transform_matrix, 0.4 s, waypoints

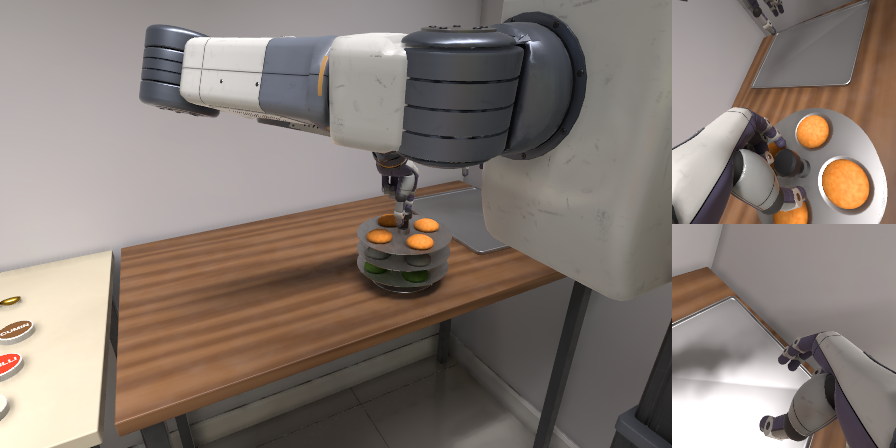R 590 -327 155, 0 0 -100, 17 -99 0, 66, tips 15 6 124, 24 87 126, 6 87 125, -10 40 66, -21 39 59. L 431 11 152, -1 1 -100, -67 74 1, 35, tips 15 -12 125, 15 -81 125, 6 -43 74, -10 -40 66, -21 -40 60. Base. Camera -208 463 484, 83 -38 -42, -43 -90 -3
right matrix: 0.986 0.165 0.002 0.590 0.165 -0.986 -0.003 -0.327 0.002 0.004 -1.000 0.155; gripper: 0.066; thumb: 0.015 0.006 0.124; index: 0.024 0.087 0.126; middle: 0.006 0.087 0.125; ring: -0.010 0.040 0.066; little: -0.021 0.039 0.059
left matrix: -0.745 -0.667 -0.008 0.431 -0.667 0.745 0.013 0.011 -0.002 0.015 -1.000 0.152; gripper: 0.035; thumb: 0.015 -0.012 0.125; index: 0.015 -0.081 0.125; middle: 0.006 -0.043 0.074; ring: -0.010 -0.040 0.066; little: -0.021 -0.040 0.060
base: 0.000 0.000 0.000

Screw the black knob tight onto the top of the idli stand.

right matrix: 0.986 0.168 0.002 0.590 0.168 -0.986 -0.001 -0.327 0.002 0.001 -1.000 0.155; middle: 0.006 0.088 0.125
left matrix: 0.040 -0.999 -0.005 0.431 -0.999 -0.040 0.005 0.011 -0.006 0.005 -1.000 0.152; gripper: 0.036; thumb: 0.015 -0.012 0.124
